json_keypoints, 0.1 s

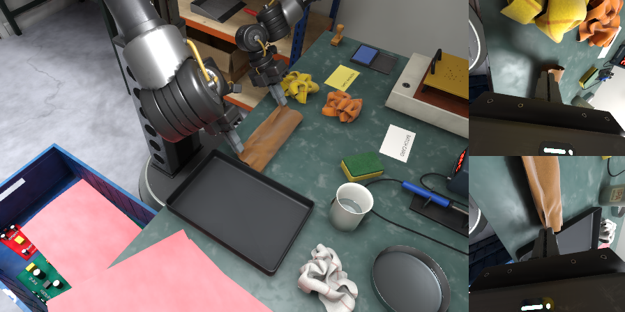R 328 -166 53, 58 0 -82, 82 0 58, 3. L 335 62 51, 58 -1 -82, 82 -1 58, 2. Base. Camera 637 -634 741, -35 51 -79, 83 56 0
{"right": {"points": [259.0, -165.9, 150.7, 318.9, -165.9, 46.0, 337.8, -166.0, 59.4]}, "left": {"points": [266.0, 62.7, 149.3, 344.3, 62.0, 57.7, 326.4, 62.2, 45.0]}, "base": [0.0, 0.0, 0.000]}

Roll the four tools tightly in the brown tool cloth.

{"right": {"points": [257.7, -166.6, 147.5, 319.0, -167.1, 43.7, 338.0, -167.1, 57.5]}, "left": {"points": [264.6, 63.1, 146.4, 344.2, 62.6, 55.9, 325.6, 62.8, 42.4]}}
